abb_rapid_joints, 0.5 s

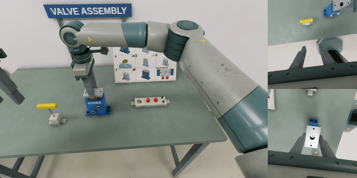R joints 98 -2 -90 82 -82 91 -5, 567 139 151, 0 -1 -100, -100 3 0, 50. L joints 113 63 -78 128 -61 108 -111, 406 323 296, 0 0 -100, -2 -100 0, 48. Torso joints 679. Camera 138 -6 558, 72 -8 -69, -10 -99 0
T_ROB_R: MoveAbsJ [98.1,-2.0,-90.1,81.6,-82.2,91.0,-4.9], vmax, fine, tool0;
T_ROB_R: g_MoveTo 49.9;
T_ROB_L: MoveAbsJ [113.0,63.3,-77.8,128.2,-60.7,108.2,-110.6], vmax, fine, tool0;
T_ROB_L: g_MoveTo 48.4;
Set_torso [678.5];

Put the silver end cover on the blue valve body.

T_ROB_R: MoveAbsJ [97.4,-1.9,-90.6,82.1,-82.7,90.4,-4.4], vmax, fine, tool0;
T_ROB_R: g_MoveTo 43.8;
